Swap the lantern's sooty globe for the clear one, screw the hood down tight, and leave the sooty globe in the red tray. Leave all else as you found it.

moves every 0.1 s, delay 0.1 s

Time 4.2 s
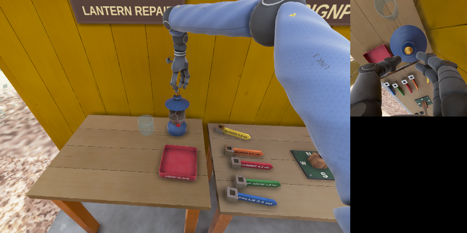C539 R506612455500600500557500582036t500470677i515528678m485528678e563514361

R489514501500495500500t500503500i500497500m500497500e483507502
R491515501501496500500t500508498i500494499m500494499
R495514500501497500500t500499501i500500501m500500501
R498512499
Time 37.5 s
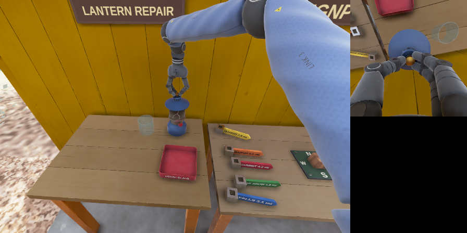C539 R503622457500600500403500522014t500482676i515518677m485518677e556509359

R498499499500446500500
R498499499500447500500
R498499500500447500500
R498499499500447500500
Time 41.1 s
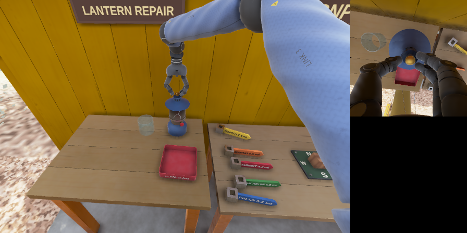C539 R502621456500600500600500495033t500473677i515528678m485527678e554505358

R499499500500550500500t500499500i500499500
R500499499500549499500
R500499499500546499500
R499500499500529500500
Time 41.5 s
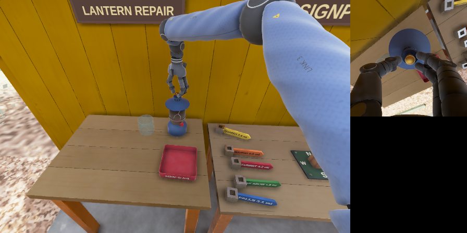C539 R502621457500600500570500429033t500472677i515528678m485527678e556513361

R499499499500511500500
hold
hold
Rt500504500i500495500m500497501
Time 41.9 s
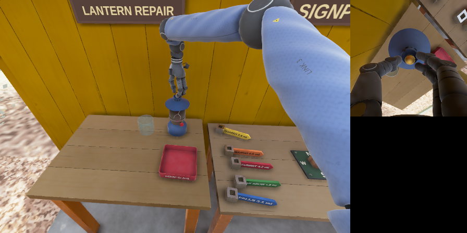C539 R502621457500600500557500417033t500472677i515527678m485527678e557516361

R499499498500498500500t500512500i500487500m500489500
Rt500512500i500487500m500488500
R500499499500497500500t500501499i500499499m500499499
R499499499500495500500t500500498i500498498m500501499
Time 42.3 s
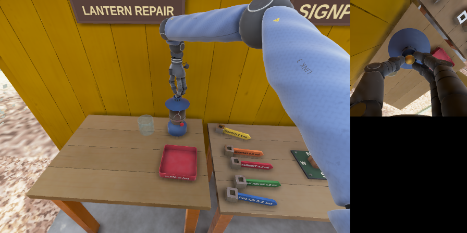C539 R502621457500600499558500419017t500480677i515521680m485518678e557515361

R499499499500493500500t500504497i500496497m500500499
R499499499500485500500t500503498i500496498m500499499
R498498498501476500500t500504499i500495498m500498499
R498498497501466500500i500495499m500498500e490488497
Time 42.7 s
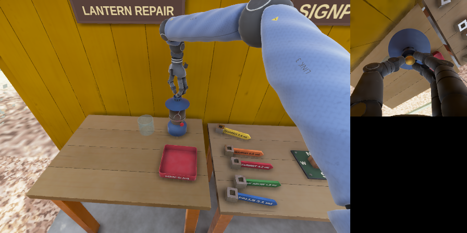C539 R502621457500600499572500430017t500480675i515521678m485519677e556515361

R498497497500458500500t500505499i500494499m500497500
R498497497500454500500t500506498i500493498m500496499
R498498498500453500500t500507498i500492498
R499498498500453500500t500507497i500491497m500495498
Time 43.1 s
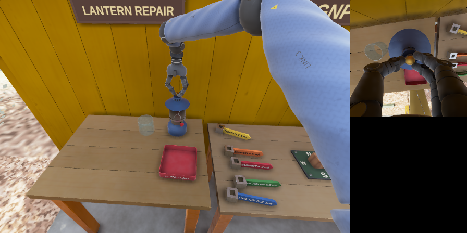C539 R502621456500600500599500485016t500481675i515520678m485518677e554507359

R499497498500453500500t500508497i500490497m500494498
R499497498500453500500
R499497498500453500500t500509497i500490497m500492498
R499497498500454500500
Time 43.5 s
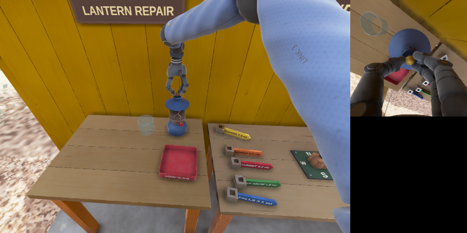C539 R502621456501600500585500552014t500482675i515519678m485518677e550500356

R500497498500457500500e494496497
R499496498501473500500
R499496498500490501500
Rt500508497i500491497m500494498
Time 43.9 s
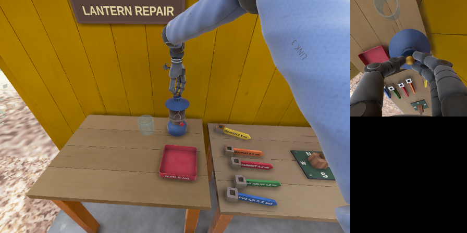C539 R502620456500600500550499587014t500482675i515519678m485518677e548495353

R499498499500500500500t500506498i500492497m500495498
Ri500492498
hold
R499497498i500493498
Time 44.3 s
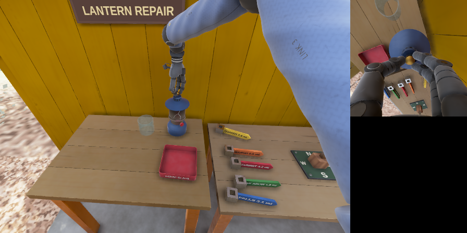C539 R502620456500600500549500587015t500481676i515519678m485517677e548495353

R499490498500502500500
R497483497500503500500
R490480491500505500500
R482482483500507500500
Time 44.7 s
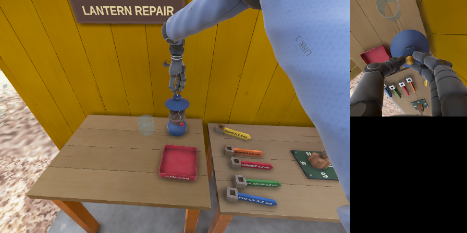C539 R502616455500600500552500586015t500481676i515519678m485517677e548493352

R471489474500508500500
R464496467500508500500
R460499464500508500500
R459498464500509500500t500507497i500492497
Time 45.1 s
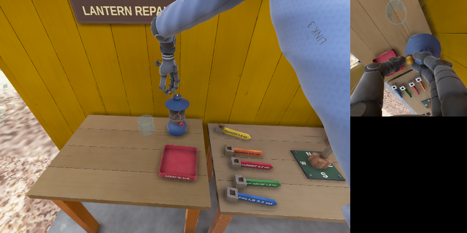C539 R489612444500600501561499579015t500481676i515519678m485517677e548487349

R459499463499509500500t500507498
R459499463499508500500
R459500463500509500500i500493498
R459501464500509500500t500508497
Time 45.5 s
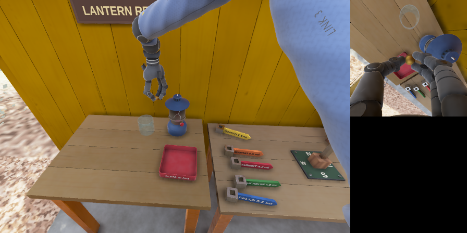C539 R472612428500600501571499570015t500481676i515519678m485517677e545484347

R460507464499509500500
R462515466499510500500t500507497
R468527471500511500500
R475538477500512500500t500508497i500492497
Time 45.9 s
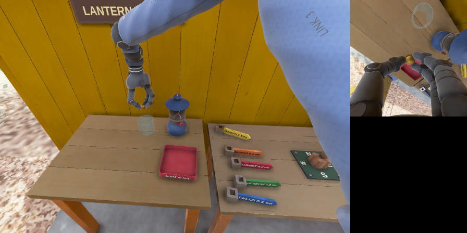C539 R456617414501600500581499559014t500481676i515519678m485517677e539486348

R484546485500511501500t500507498i500493498
R491550492500510501500
R497552496500510500500t500508497i500492497e498545519
R499552498500509500500t500509496m500494498e504554521
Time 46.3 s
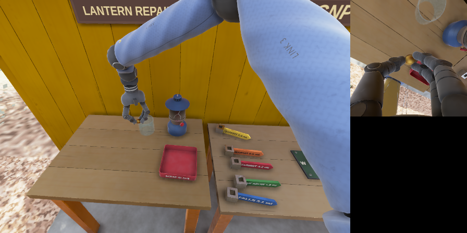C539 R450638408501600500589500545015t500481676i515519678m485517677e536499353

R500552499500509500500t500510496i500490497m500493498e505552518
R501553499501509500500t500509497i500492497m500494498e500548514
R499552499501508500500t500510497i500491497m500493498e501552513
R499552498501508500500t500510496i500490496e503556512
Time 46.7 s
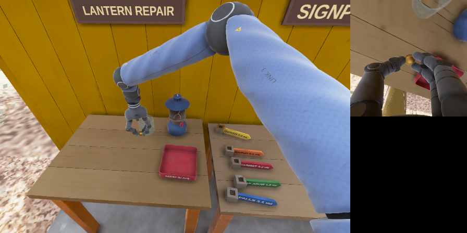C539 R450661408501600500595499532014t500482676i515519678m485517677e536520360

R500551499501508500500t500511495i500489496m500492497
R500549499501508500500
R500541499501507500500
R500534498501506500500e500537503
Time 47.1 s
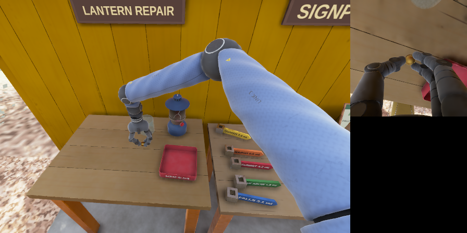C539 R450682408501600499598499521014t500482676i515519678m485517677e536540364

R500524499501504500500e504537503
R500517499500503500500t500509497i500491497m500493498
R500508499t500507498i500492498m500495499
hold
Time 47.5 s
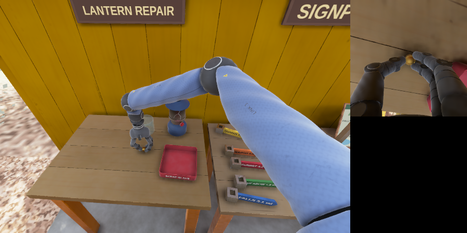C539 R450693408501600499599499515014t500482676i515519678m485517677e536553365

R500498499501500500500m500495498
hold
hold
R499499499
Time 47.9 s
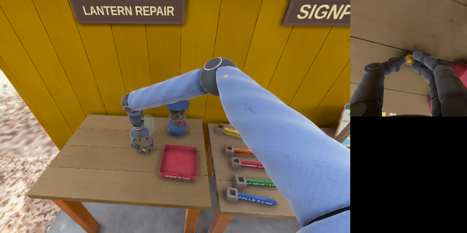C539 R450693408501600500599499515014t500481676i515519679m485517677e536553365

hold
R499500499
R500501499
R500502499
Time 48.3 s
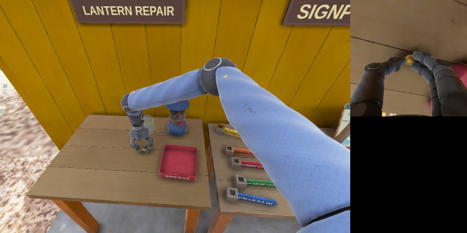C539 R450693408501600500599499515014t500481676i515519679m485517677e536554365

R500503499
R500503499
R500503499
R500499499t500510497i500491497m500493498
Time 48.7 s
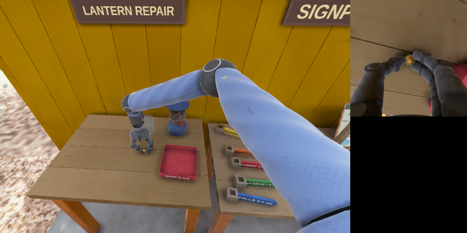C539 R450694408501600500599499515014t500481676i515519679m485517677e536555365

hold
Rt500510496
hold
hold
hold
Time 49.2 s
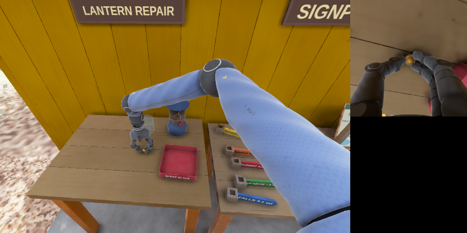C539 R450694408501600500599499515014t500482676i515519679m485517677e536555365

R499498499t500506498i500495498m500496498
Rt500501500i500499500m500499500
R500498499t500499500i500501500m500501500
R500496499t500498500i500502500m500503500
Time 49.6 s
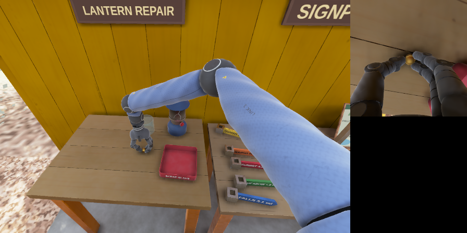C539 R450694408501600500599499515016t500481676i515520679m485518678e536554365

R500492499t500497500i500503500m500504500
R500486499501500501500t500494500i500507500m500507500
R500476499502500501500t500486500i500514499m500515500
R500466499502500500500t500479500i500520499m500521500
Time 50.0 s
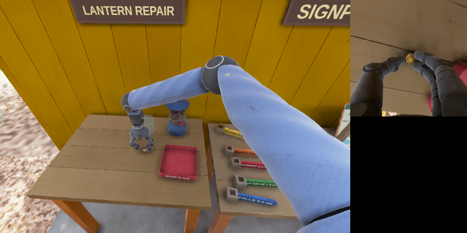C539 R450690408500600501599500515025t500476677i515525679m485523678e538552365

R499457499502500500500t500474500i500524499m500525500
R499450499503500500500
R500446499503500500500i500510500
R499444498503500501500m500504500
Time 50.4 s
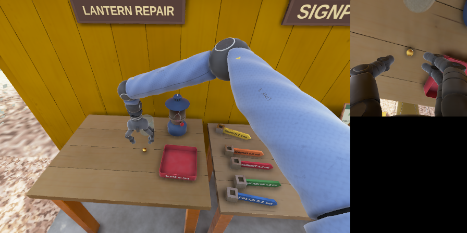C539 R450671408500600505599500515076t500450677i515548678m485548678e542540365

R500443499503500501500
R500443499503500500500
R499444499503500500500
R499444499503500500500
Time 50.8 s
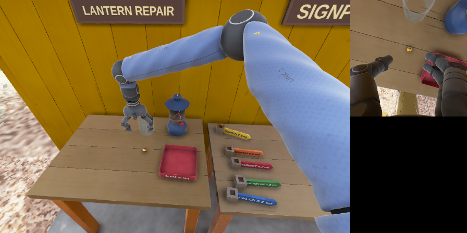C539 R450647408498599511599500515080t500448677i515550678m485550678e547524363

R500443499503500500500
R502444501503500500500
R508446505504500500500
R515450512504500501500e516469489
